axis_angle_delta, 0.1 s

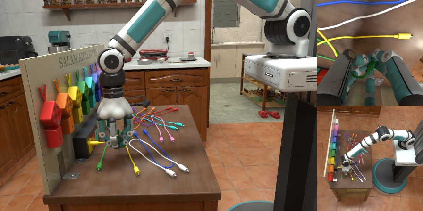R 654 222 862, -1 5 -100, 58 81 4, 7, tips 0 -9 142, 10 -7 145, 8 13 142, -5 7 144, -7 -3 141. Base. Camera 515 908 1184, 1 -96 -28, -100 0 -4

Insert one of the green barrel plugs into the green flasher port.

position: 0.0 -0.1 0.8; rotation: -0.31 -0.60 -0.74 0.7; gripper: 2.6; thumb: 0.0 2.3 -1.9; index: -3.7 1.9 -4.0; middle: -1.7 -2.9 -2.8; ring: 2.2 -3.2 -3.8; little: 3.0 1.1 -3.1
